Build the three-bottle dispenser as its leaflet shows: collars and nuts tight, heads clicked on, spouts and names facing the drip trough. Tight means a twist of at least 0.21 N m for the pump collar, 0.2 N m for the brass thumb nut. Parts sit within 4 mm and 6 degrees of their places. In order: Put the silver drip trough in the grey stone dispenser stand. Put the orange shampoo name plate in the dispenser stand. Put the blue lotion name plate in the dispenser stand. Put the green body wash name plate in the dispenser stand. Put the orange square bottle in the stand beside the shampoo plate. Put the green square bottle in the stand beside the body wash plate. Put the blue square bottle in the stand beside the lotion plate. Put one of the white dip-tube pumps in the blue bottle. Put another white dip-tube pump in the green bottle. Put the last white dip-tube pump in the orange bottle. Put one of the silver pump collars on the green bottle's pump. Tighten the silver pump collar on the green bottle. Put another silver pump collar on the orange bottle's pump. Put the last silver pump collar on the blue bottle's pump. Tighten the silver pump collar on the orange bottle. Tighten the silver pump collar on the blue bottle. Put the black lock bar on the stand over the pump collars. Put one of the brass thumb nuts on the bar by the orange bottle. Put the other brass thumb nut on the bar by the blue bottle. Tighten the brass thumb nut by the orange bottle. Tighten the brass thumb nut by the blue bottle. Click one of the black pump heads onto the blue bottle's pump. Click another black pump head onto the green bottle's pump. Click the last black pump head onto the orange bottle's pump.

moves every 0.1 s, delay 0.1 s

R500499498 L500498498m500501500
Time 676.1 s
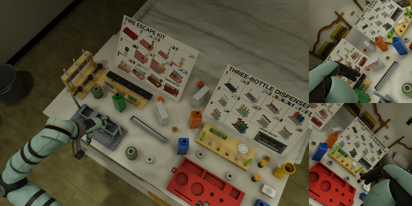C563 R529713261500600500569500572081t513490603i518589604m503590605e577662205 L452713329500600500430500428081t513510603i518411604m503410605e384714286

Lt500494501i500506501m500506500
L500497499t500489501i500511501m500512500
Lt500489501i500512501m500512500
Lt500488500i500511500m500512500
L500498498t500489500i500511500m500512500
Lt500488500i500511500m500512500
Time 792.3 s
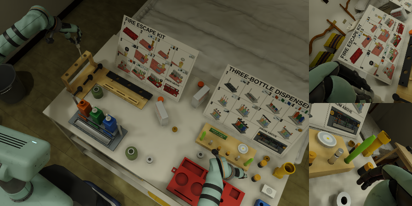C563 R586783305500600500600500495053t512507604i520573606m505572605e525728241 L414723440500600502410500456004t513470605i521453606m505453606e338701388

L504495437499521500500
L505497438499520500500
L504499438499520500500t501486495
L504500438499520500500
L504502439499522500500
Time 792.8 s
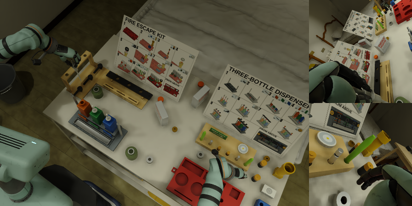C563 R586783305500600500600500495053t512507604i520573606m505572605e525728241 L417721402501600503400501497004t513470605i521453605m506453606e326699384

L503505443499524500500
L502506459498522500500
L501506476498517500500
L500504489499510499500
L499501496
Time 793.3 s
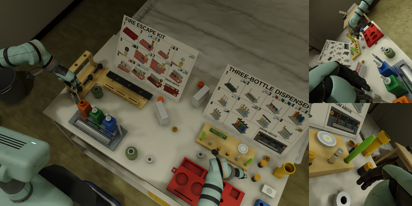C563 R586783305500600500600500495053t512507604i520573606m505572605e525728241 L418724384502600502405501530004t513470605i521453605m506453606e326701384

L499499498499501500500
hold
L499499500
L499499500
L500499498501500499500
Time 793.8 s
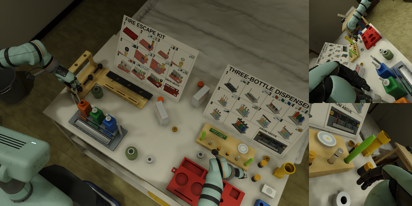C563 R586783305500600500600500495053t512507604i520573606m505572605e525728241 L418724383502600501405502531004t513470605i521453605m506453606e326701385

L501499496503500498500
L500500497502500498500
L499503498
L499504499
L499504500
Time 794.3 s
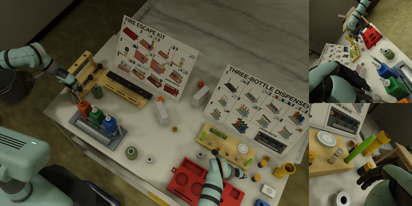C563 R586783305500600500600500495053t512507604i520573606m505572605e525728241 L419726382504600504405503532004t513470605i521453605m506453606e326702385

L499504500
L499504499
L499504499
L498503499
L498501499
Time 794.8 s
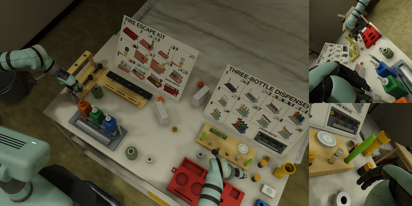C563 R586783305500600500600500495053t512507604i520573606m505572605e525728241 L419729383504600504405503532004t513470605i521453605m506453606e325703385

hold
hold
L499514500
L499529500e498510501
L498533500e498512501
L498531499e497512501
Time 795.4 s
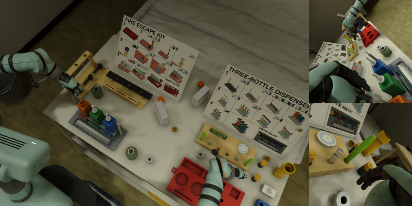C563 R586783305500600500600500495053t512507604i520573606m505572605e525728241 L419736383504600504405503532004t513470605i521453605m506453606e324705385

L498524499
L499517499
L499515500
L498515500
L499515499
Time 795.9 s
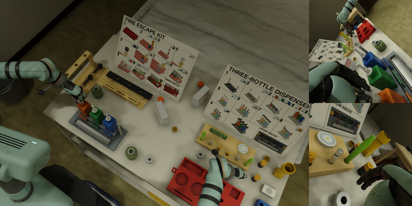C563 R586783305500600500600500495053t512507604i520573606m505572605e525728241 L419750383504600504405503532004t513470605i521453605m506453606e323711385

L499514499
L499508499
hold
hold
L499499500
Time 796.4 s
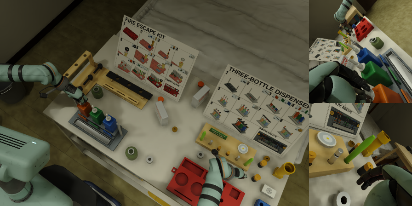C563 R586783305500600500600500495053t512507604i520573606m505572605e525728241 L419755383504600504405503532004t513470605i521453605m506453606e323713385

Lt501487496m499508496
hold
L499499499
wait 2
L499499500
hold
R498497500500498500500 Lt501491497i499505498m500505497
R493494501500491500500 Lt500497499i500501499m500502499
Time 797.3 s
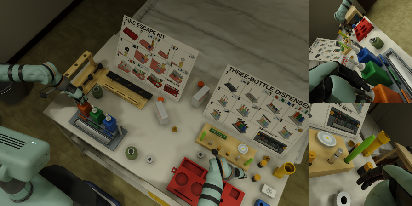C563 R586783305500600500600500495053t512507604i520573606m505572605e525728241 L419755383504600504405503532004t513470605i520453605m505453606e323713385

R485492502500483500500 Lt500501500i500499500m500499500
R473492504500474500500 Lt500501500i500498500m500499500
R462492507500468500500 L499496499t500502500i500498500m500498500
R451493509500465501500 L499487499t500502500i500497500m500497500
R442495511500465501500 L499477500t500506500i500494500m500493500
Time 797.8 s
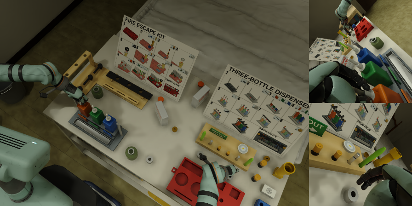C563 R572779308501600499592499538053t512507604i520573606m505572605e523720229 L419754383504600504405503532009t513472605i521451605m505451606e323712385

R437496513500466501500 L498470500499498499500t500508499i499491500m500490499
R435497513500467502500 L495466503499495498500
R434498513500468502500 L486465514498490496500m500495500
R434499513500468501500 L477467524497484494500
R434499513501468501500 L470473530497481492500
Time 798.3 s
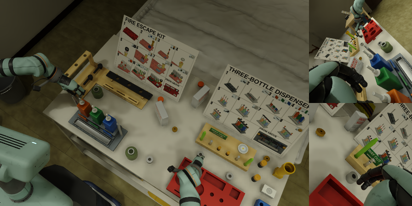C563 R541779315501600499557500582053t512507604i520573606m505572605e521715224 L416739386507600502403507523026t512480604i520442605m505442605e319706383

R435501513500467502500 L469480531497481492500
R438502512500465502500 L476490524498483493500
R443503511500465501500 L486498515499487495500
R453504510500465501500 L494500506500493497500
R463505507500467501500
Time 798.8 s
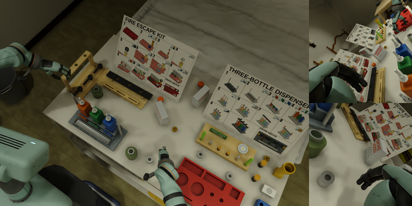C563 R507780322501600500496500600053t512507604i520573606m505572605e523721228 L404731400520598502402520491027t512480604i520442605m505441605e305701372

R475505504500473501500
R486504503500481501500
R494501501500490501500
hold
hold
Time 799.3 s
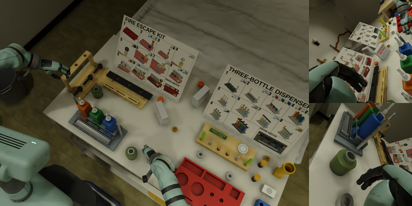C563 R495783324500600500454500589053t512507604i520573606m505572605e524728234 L403731400521598503403521489027t512480604i520442605m505441605e304700371

R499500499t500501500i500501500
R499507501t500505500i500496500m500495500
R500513502
R501516502t500505500m500495500
R500516501t500504500i500496500m500495500
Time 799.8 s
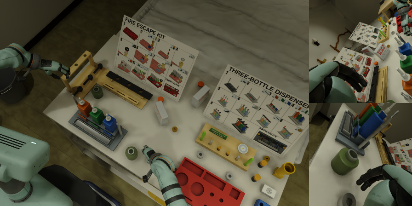C563 R495786325500600500454500589047t513510604i520570606m505569605e524731235 L403731400521598503403521489027t512480604i520442605m505441605e304700371

R499513500t500504500i500496500m500495500
R500508499t500504500i500495500m500495500
R500504499t500504500i500495500m500495500
Rt500504500i500494500m500495500
Rt500504500i500494500m500495500
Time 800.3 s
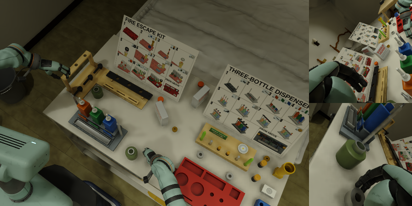C563 R496793326500600500455500589034t513516604i520563606m505561605e524735236 L403731400521598503403521489027t512480604i520442605m505441605e304700371

Rt500504500i500494500m500495500
Rt500501500i500494500m500499500
Rt500499500i500494500m500501500
Rt500502500i500498500m500499500
Rt501510498i500496498m500495498
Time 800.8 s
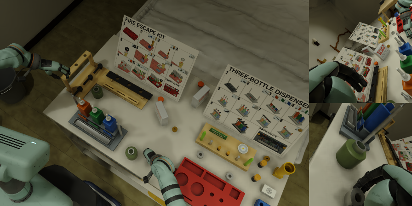C563 R496793326500600500455500589028t513517605i520557606m505558605e524735236 L403731400521598503403521489027t512480604i520442605m505441605e304700371

Rt502519495i499494497m500491497
Rt501516496i499494498m500493498
R499496499t501515497i499493499m499493498
R498482500500499500500t501515497m499492498
R496466501500496500500i499492498m499491497
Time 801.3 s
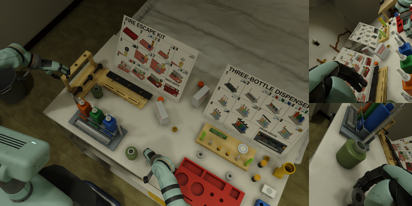C563 R496792326500600500455500589025t513519604i520556605m506557605e524735236 L403731400521598503403521489027t512480604i520442605m505441605e304700371

R491453506500489500500
R485445511500482500500t501518495i499491497
R477445516500479501500t502520494i499490497m500490496
R470448521500477501500t502521494
R465452526500477500500
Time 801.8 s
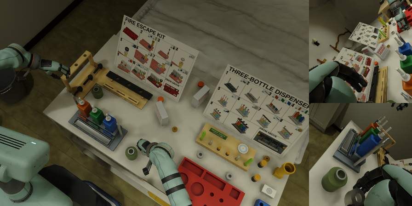C563 R489768330500600500435500576024t513519604i520555605m505557605e526726244 L403731400521598503403521489027t512480604i520442605m505441605e304700371

R461457528500478500500
R457462530500478500500
R455466531500478500500 L499498499
R454470533500477501500
R452475534501476501500
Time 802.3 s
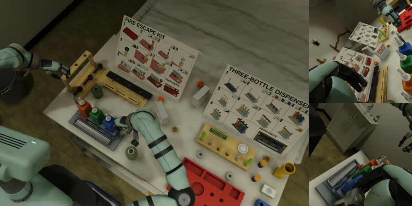C563 R467745347501600499409501541024t513519604i521555605m505557605e522721278 L403731400521598503403521489027t512480604i520442605m505441605e304700371

R451481535501475500500
R451486535501474500500
R454494532501471500500
R461502527501470500500
R475509517501476501500
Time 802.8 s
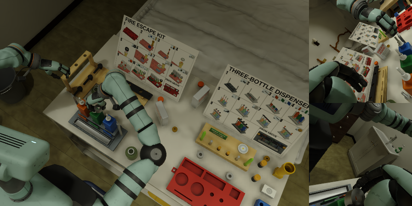C563 R441737367501600499400500490024t513519604i521555605m505557605e496714312 L403731400521598503403521489027t512480604i520442605m505441605e304700371

R488513508502484501500
R497508502502492500500
R500502499
hold
hold
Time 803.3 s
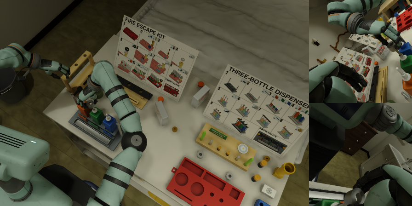C563 R433741372500600500407500464024t513519604i521555605m505557605e483715320 L403731400521598503403521489027t512480604i520442605m505441605e304700371

hold
hold
R502498498
hold
hold
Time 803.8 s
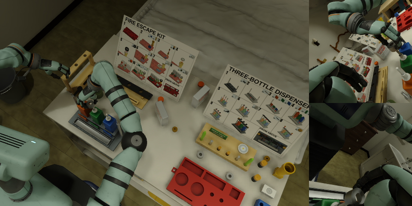C563 R433741372500600500407500464024t513519604i521555605m505557605e483715320 L403731400521598502403521489027t512480604i520442605m505441605e304700371

R501499498
hold
hold
R501498499
R503498499501500501500
R504500499502500502500
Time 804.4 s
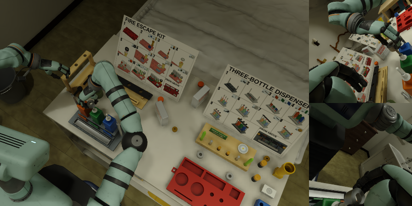C563 R434741373500600500407500464024t513519604i521555605m505557605e484715320 L403731400521598502403521489027t512480604i520442605m505441605e304700371

R503502499
R501503498
R499504498
R499504498
R500503498
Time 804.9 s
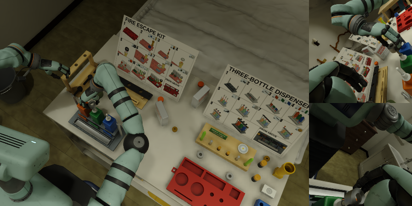C563 R435743373499600502407499464024t513519604i521555605m505557605e485717319 L403731400521598502403521489027t512480604i520442605m505441605e304700371

R501503498
R501504498
R500504499
R500503499
R500503498
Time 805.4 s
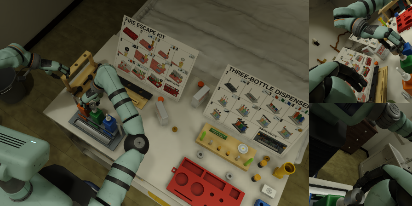C563 R435747373499600502407499464024t513519604i521555605m505557605e485719319 L403731400521598502403521489027t512480604i520442605m505441605e304700371

R500504498
R501504498
R501503498
R500503498
R500504498
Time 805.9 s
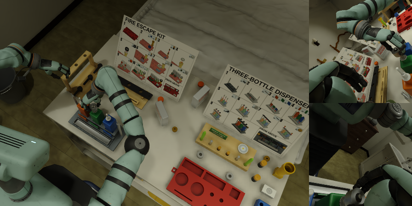C563 R435749373499600502407499464024t513519604i521555605m505557605e485721319 L403731400521598502403521489027t512480604i520442605m505441605e304700371

R500504499
R500503499
R500503498
R500504498
R501504498
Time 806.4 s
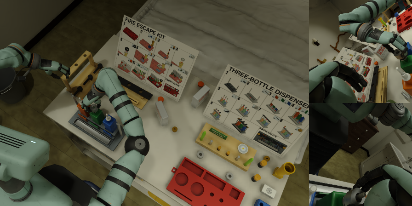C563 R435752373499600502407499464024t513519604i521555605m505557605e485723319 L403731400521598502403521489027t512480604i520442605m505441605e304700371

R501503498
R500503498
R500504498
R500504498
R500504499
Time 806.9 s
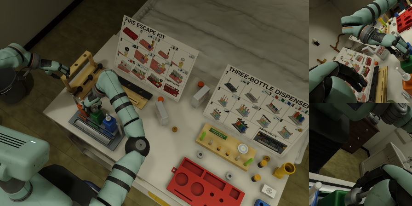C563 R435755373499600502407499464024t513519604i520555605m505556605e486725318 L403731400521598503403521489027t512480604i520442605m505441605e304700371

R500503499
hold
hold
R501499499499512499500
R501499500498526499500
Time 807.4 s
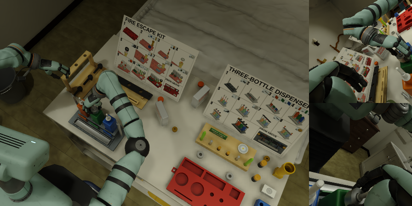C563 R435756373500600501404500471024t513519604i521555605m505556605e487726318 L403731400521598502403521489027t512480604i520442605m505441605e304700371

R501499499499539499500
R501499499500549500500
R502499499501552501500
R501499498501553501500
R500499498500553500500
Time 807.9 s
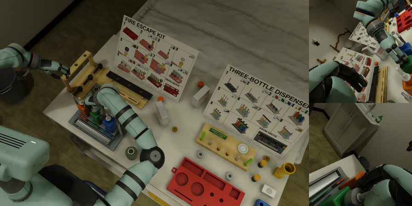C563 R435756373501600500412501548024t513519604i521555605m505557605e499727309 L403731400521598502403521489027t512480604i520442605m505441605e304700371

R500500499500553501500
R501499499501553501500
R501499498501553500500
R500499498500553500500
R500499499500553500500
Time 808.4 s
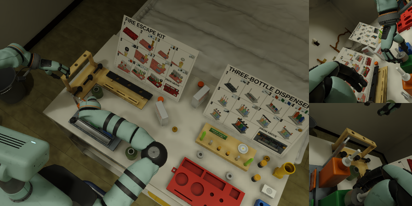C563 R435756373499600499504501600024t513519604i521555605m505557605e498709310 L403731400521598502403521489027t512480604i520442605m505441605e304700371

R500499499500554499500
R501499498500552498500t503521494i497490497m500490497
R501499498500543498500
R501499498501532499500
R501499498501518499500
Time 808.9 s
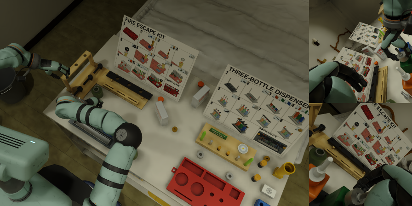C563 R435756373500600500578500563024t513519604i519556605m506557605e477692318 L403731400521598502403521489027t512480604i520442605m505441605e304700371

R500499498500506499500
hold
R501499498500500500500
Rt502516496i499492498m500493497
Rt501505499i500497499m500497499
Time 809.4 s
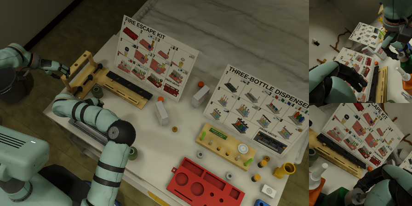C563 R435756373500600500581500558025t513519604i519556605m506557605e475691318 L403731400521598503403521489027t512480604i520442605m505441605e304700371

R500499499500499500500t500499500i500501500m500501500
Rt500499500i500501500m500501500
R500499498500497500500t500499500i500502500m500502500
R500499499500487500500t500498500i500502500m500502500
R500499499500476500500t500495500i500507500m500506500e526521496
R500499498500464501500i500506500
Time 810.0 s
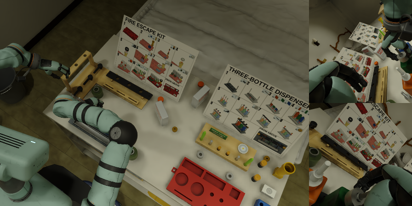C563 R435756373500600500575500566030t513517605i519558605m506559605e478692318 L403731400521598502403521489027t512480604i520442605m505441605e304700371

R500499499500455501500t500498500
R501499499500452500500t500501500
R501498498501451500500
R500499498501450501500i501500500
R500499499500450501500
